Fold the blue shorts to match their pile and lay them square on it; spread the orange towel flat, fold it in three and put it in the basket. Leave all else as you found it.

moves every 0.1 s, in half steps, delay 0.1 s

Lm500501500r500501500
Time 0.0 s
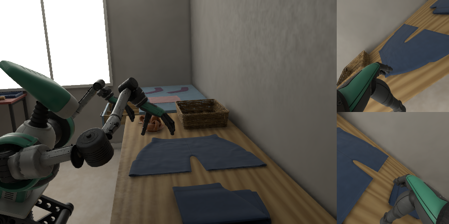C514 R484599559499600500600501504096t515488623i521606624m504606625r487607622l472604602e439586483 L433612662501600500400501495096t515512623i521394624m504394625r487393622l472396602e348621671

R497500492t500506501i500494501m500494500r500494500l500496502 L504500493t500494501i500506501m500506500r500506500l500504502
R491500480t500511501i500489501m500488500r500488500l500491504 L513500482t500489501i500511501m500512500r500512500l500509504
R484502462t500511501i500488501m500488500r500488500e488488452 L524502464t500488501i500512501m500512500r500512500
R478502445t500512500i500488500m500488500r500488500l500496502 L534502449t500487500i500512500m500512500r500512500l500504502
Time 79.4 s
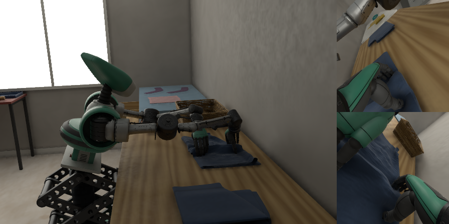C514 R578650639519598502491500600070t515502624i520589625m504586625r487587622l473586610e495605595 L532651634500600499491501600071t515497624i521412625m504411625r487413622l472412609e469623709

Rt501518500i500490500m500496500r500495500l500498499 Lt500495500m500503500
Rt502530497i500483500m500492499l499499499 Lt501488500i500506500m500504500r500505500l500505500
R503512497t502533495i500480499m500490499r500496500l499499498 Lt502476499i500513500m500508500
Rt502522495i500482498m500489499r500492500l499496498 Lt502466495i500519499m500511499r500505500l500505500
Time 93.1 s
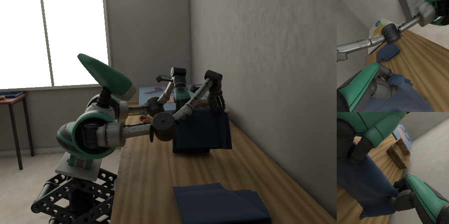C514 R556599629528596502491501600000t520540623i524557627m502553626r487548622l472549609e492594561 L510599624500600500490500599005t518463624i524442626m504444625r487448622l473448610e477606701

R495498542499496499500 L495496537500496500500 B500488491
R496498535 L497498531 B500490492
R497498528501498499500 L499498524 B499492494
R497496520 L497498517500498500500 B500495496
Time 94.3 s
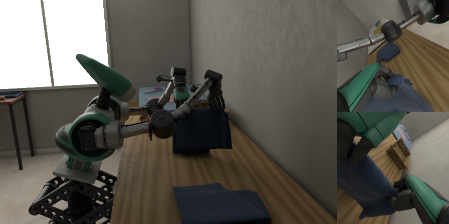C514 R556599629528596502490501600000t520540623i524557627m502553626r487548622l472549609e491592561 L510599624500600500490500599005t518463624i524442626m504444625r487448622l473448610e477607699

hold
hold
hold
hold
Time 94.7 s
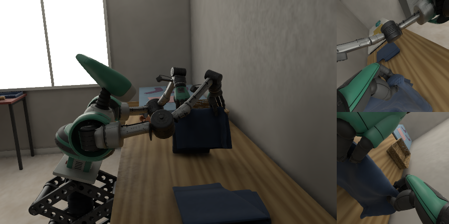C514 R556599629528596502490501600000t520540623i524557627m502553626r487548622l472549609e491592561 L510599624500600500490500599005t518463624i524442626m504444625r487448622l473448610e477607699

hold
hold
hold
hold
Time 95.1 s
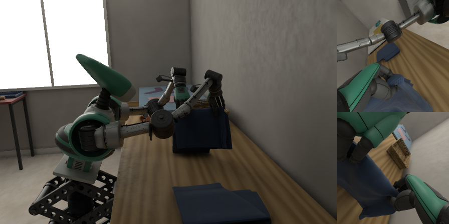C514 R556599629528596502490501600000t520540623i524557627m502553626r487548622l472549609e491592561 L510599624500600500490500599005t518463624i524442626m504444625r487448622l473448610e477607699

hold
hold
hold
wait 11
B500495500
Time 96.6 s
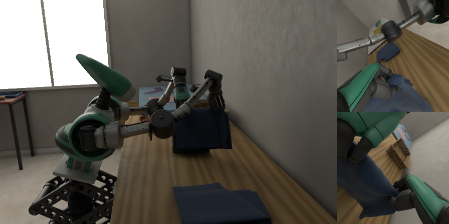C514 R556599629528596502490501600000t520540623i524557627m502553626r487548622l472549609e491592561 L510599624500600500490500599005t518463624i524442626m504444625r487448622l473448610e477607699

B499486500
B499475500
B499464500
B499454500
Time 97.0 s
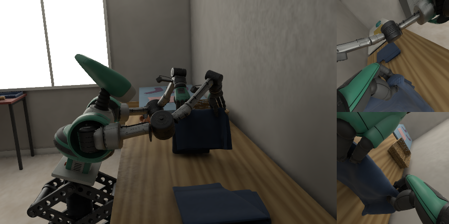C514 R556599621528596501490501600000t520540623i524557627m502553626r487548622l472549609e491592552 L510599616500600500490500599005t518463624i524442626m504444625r487448622l473448610e477607690

B498446501
B497440501
B497435501
B497432500
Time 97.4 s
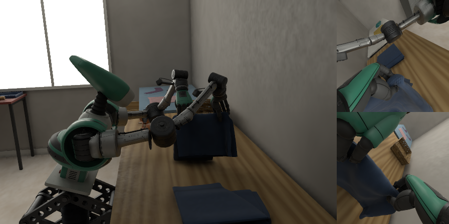C514 R557599600528596502490501600000t520540623i524557627m502553626r487548622l472549609e491592535 L511599595500600500490500599005t518463624i524442626m504444625r487448622l473448610e478607673

B498430500
B498430500
B498432501
B497437501
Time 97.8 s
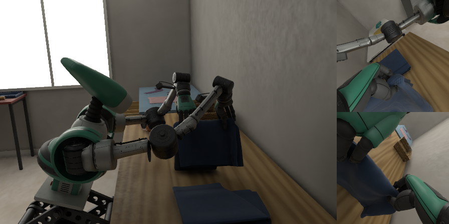C514 R558599571528596502490501600000t520540623i524557627m502553626r487548622l472549609e492592506 L512599566500600500489500599005t518463624i524442626m504444625r487448622l473448610e479607644

B497443501
B498450500
B499458500
B499468500
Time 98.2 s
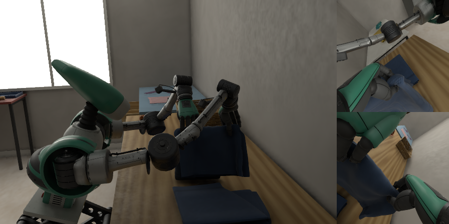C514 R558599546528596502490501599000t520540623i524557627m502553626r487548622l472549609e493592478 L512599541500600500489500599005t518463624i524442626m504444625r487448622l473448610e479607616

B499479500
B499490500
hold
hold
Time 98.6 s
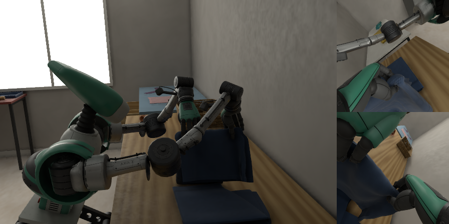C514 R558599540528596502490501599000t520540623i524557627m502553626r487548622l472549609e493592472 L512599535500600500489499599005t518463624i524442626m504444625r487448622l473448610e479607610

hold
hold
hold
hold
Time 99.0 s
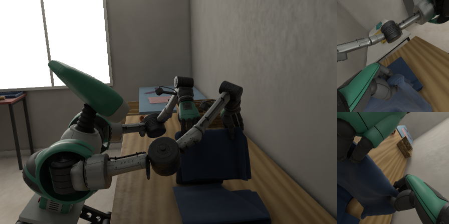C514 R558599541528596502490501599000t520540623i524557627m502553626r487548622l472549609e493592473 L512599536500600500489500599005t518463624i524442626m504444625r487448622l473448610e479607611

hold
hold
hold
hold
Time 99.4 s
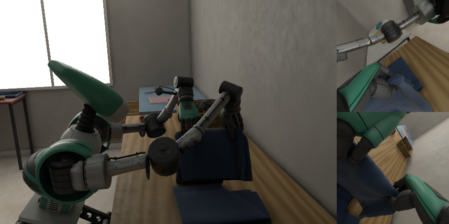C514 R558599541528596502490501599000t520540623i524557627m502553626r487548622l472549609e493592473 L512599536500600500489500599005t518463624i524442626m504444625r487448622l473448610e479607610

hold
hold
hold
hold
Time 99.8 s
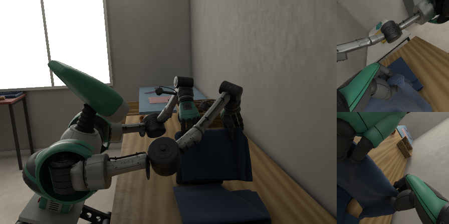C514 R558599541528596502490501599000t520540623i524557627m502553626r487548622l472549609e493592473 L512599536500600500489500599005t518463624i524442626m504444625r487448622l473448610e479607610

hold
hold
hold
R497504497 L497504497
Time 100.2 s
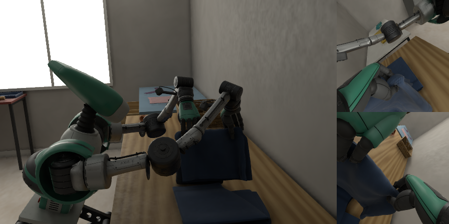C514 R558599541528596502490501599000t520540623i524557627m502553626r487548622l472549609e493592473 L512599536500600500489500599005t518463624i524442626m504444625r487448622l473448610e479607610

R494512494 L494512494
R493522490503500500500 L491522489503500500500
R490526487 L490526485
R490530482503502500500 L489528480503502500500
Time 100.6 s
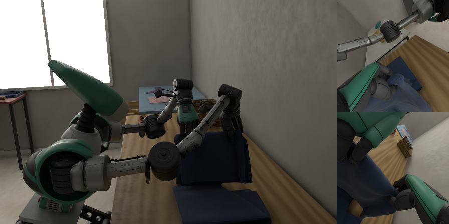C514 R557602540528596503490500599000t520540623i524557627m502553626r487548622l472549609e494595470 L511602535500600501489499599005t518463624i524442626m504444625r487448622l473448610e479609611

R491528477504502501500 L491528477504502499500
R493526473506500500500 L493526473506502500500
R496520470507500501500 L497520469507500501500
R498518465507500501500 L498516465508498500500
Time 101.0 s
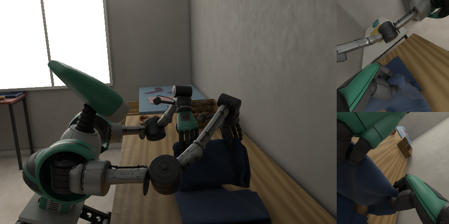C514 R556608534528596506491496599000t520540623i524557627m502553626r487548622l472549609e493604461 L510609529499600505490495599005t518463624i524442626m504444625r487448622l473448610e480611608

R500516460507498501500 L498514459508498500500
R501514459508498500500 L498514459507500499500
R500514460508500500500 L500514458507500499500
R500516463507500501500 L500516460508500500500
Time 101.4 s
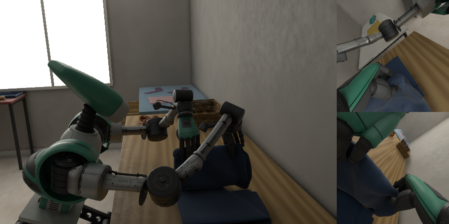C514 R556611528527596511490491599000t520540623i524557627m502553626r487548622l472549609e492608456 L510612522500599510490490599005t518463624i524442626m504444625r487448622l473448610e482610603

R501520465507500501500 L500518463507500501500
R503522466507498501500 L501522467506500500500
R503526466507498501500 L501524467507498499500
R503528469507500504500 L501526467508500500500e506484480
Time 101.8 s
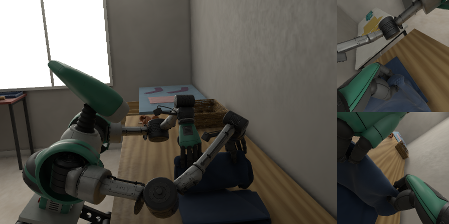C514 R556616520526595517489485598000t520540623i524557627m502553626r487548622l472549609e490614448 L511617514499599516490484598005t518463624i524442626m504444625r487449622l473448610e484609595

R503528469507500504500 L503526469508500500500e506476486
R503528469509500503500 L503526469507500499500t501468484e504482484
R504528467507500501500 L503528469506500500500
R504526467507500501500 L504528467506500500500
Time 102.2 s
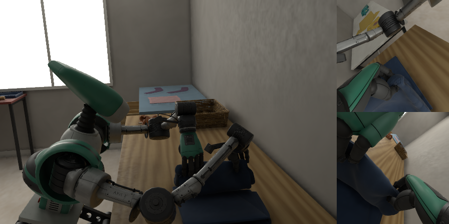C514 R557622513524594522490480597000t520540623i524558627m502553626r487548622l472549609e487619444 L511622508499598522490478597005t518463624i524442626m504444625r487449622l473448610e485606591

R504528470507500504500 L504528467508500500500
R505528469509500503500e489514480 L503526469508500500500
R504526467509498503500 L503526469508500500500
R503526466509498503500 L504524467507500499500
